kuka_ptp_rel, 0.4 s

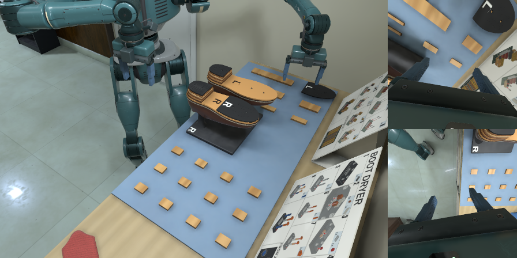R joints 101 24 -88 100 -79 95 111, 425 -51 280, 0 0 -100, 56 83 0, 78. L joints 100 87 -106 91 -89 84 -22, 387 535 165, 0 -1 -100, 43 90 0, 105. Torso joints 426. Base. Camera 1187 -39 786, -70 15 -70, 21 98 0

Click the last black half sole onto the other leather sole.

L: PTP_REL {A1 -3.05, A2 3.86, A3 0.94, A4 -7.56, A5 0.21, A6 -1.99, A7 19.93}
